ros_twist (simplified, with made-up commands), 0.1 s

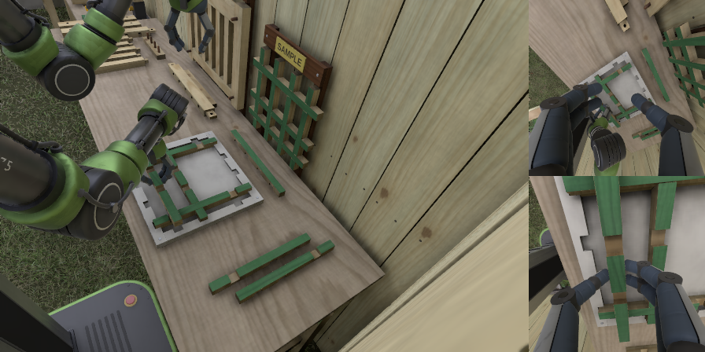R 343 149 61, 4 0 -100, 100 0 4, 16, tips 0 -17 145, 12 17 146, -12 17 146. L 531 302 343, 0 0 -100, 78 -62 0, 40, tips 0 29 145, 12 -28 147, -12 -28 147. Base. Camera 228 -459 721, 43 53 -73, 84 -53 11

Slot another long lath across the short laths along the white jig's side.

right_twist: {linear: {x: -0.001, y: -0.002, z: -0.022}, angular: {x: -0.01, y: 0.01, z: -0.09}}
right_gripper: {position: 0.001}
right_thumb: {thumb_x: 0.000, thumb_y: 0.000, thumb_z: 0.000}
right_index: {index_x: 0.000, index_y: 0.000, index_z: 0.000}
right_middle: {middle_x: 0.000, middle_y: 0.000, middle_z: 0.000}
left_twist: {linear: {x: 0.000, y: 0.000, z: 0.000}, angular: {x: 0.00, y: 0.00, z: 0.00}}
left_gripper: {position: 0.040}
left_thumb: {thumb_x: 0.000, thumb_y: 0.000, thumb_z: 0.000}
left_index: {index_x: 0.000, index_y: 0.000, index_z: 0.000}
left_middle: {middle_x: 0.000, middle_y: 0.000, middle_z: 0.000}
cmd_vel: {linear: {x: 0.000, y: 0.000}, angular: {z: 0.00}}
